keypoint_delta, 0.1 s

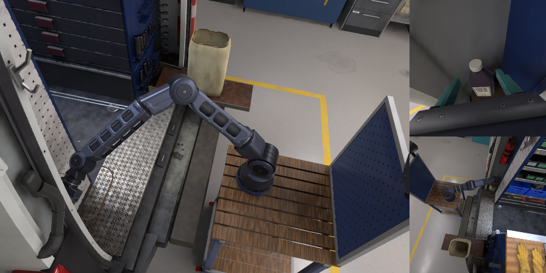R -504 1163 459, -43 47 -77, -87 0 49, 80. Camera 2241, 7 80 60, 100 -9 0

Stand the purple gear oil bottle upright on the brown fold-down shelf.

R498502495500501501500500501
